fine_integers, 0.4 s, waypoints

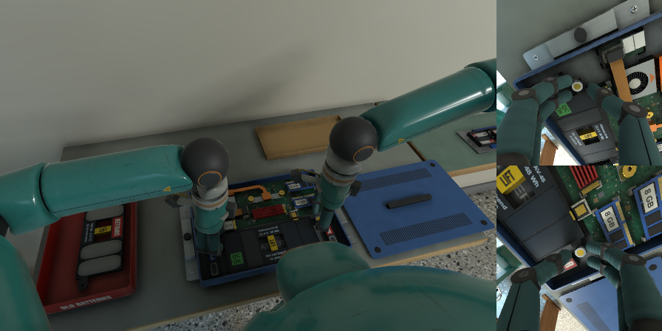R 327 -116 44, 0 1 -100, 90 -44 -1, 19, tips 0 -19 146, 12 17 147, -12 18 147. L 332 114 45, 0 0 -100, 89 -45 0, 19, tips 0 19 146, 12 -17 146, -12 -17 146. Base. Camera 49 127 592, 63 -17 -76, -24 -97 2
32749,-11558,4409,-26603,-16487,-114,1914,0,-1886,14562,1151,1715,14684,-1152,1762,14668,33210,11415,4469,26740,16449,2,1926,0,1908,14589,1152,-1736,14649,-1151,-1719,14643,0,0,0

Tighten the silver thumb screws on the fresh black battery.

32749,-11558,4809,-26600,-16489,-113,1971,0,-1927,14553,1152,1699,14688,-1152,1839,14663,33258,11609,4869,26739,16454,7,1971,0,1883,14524,1152,-1816,14656,-1151,-1686,14631,-78,-7,2
